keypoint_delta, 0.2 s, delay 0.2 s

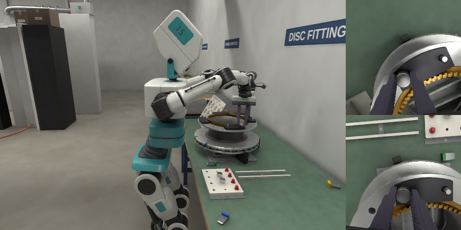R 412 419 1245, 0 100 0, -98 0 18, 28. L 519 419 1455, 0 100 0, -29 0 -96, 28. Base. Camera 665, 0 28 96, 100 1 0

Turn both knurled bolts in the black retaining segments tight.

R501500500516500497486500503 L500500500496500490504500510 B500500500
